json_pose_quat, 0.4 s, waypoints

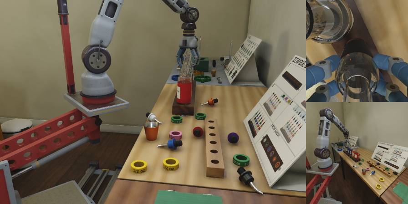R 764 -137 147, 0 -1 -100, 32 -95 1, 39, tips 19 -27 145, 18 28 146, -18 27 145, -18 -27 145. Base. Camera -188 -1155 400, 55 77 -31, 81 -58 -1
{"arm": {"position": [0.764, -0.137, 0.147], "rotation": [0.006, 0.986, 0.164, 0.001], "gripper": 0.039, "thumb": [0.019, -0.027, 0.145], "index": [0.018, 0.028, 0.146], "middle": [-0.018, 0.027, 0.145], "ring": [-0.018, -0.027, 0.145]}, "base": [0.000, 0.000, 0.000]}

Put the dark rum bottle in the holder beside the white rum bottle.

{"arm": {"position": [0.763, -0.138, 0.141], "rotation": [0.006, 0.986, 0.164, 0.002], "gripper": 0.024, "thumb": [0.018, 0.005, 0.131], "index": [0.019, -0.019, 0.120], "middle": [-0.017, -0.018, 0.120], "ring": [-0.017, 0.018, 0.121]}}
